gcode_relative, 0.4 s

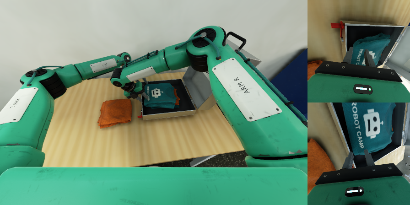R 567 67 100, 12 -48 -87, 4 -87 49, 36. L 714 75 99, -3 -51 -86, 5 -86 51, 36. Base. Head 0 50. Camera 133 2 584, 64 0 -77, 0 -100 0

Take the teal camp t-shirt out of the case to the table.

T1 G91 G1 X0.2 Y-5.1 Z-8.4 A0.4 B0.1 C-0.1 S33.0
T2 G91 G1 X0.7 Y-4.9 Z-8.3 A0.2 B0.1 C0.0 S33.1
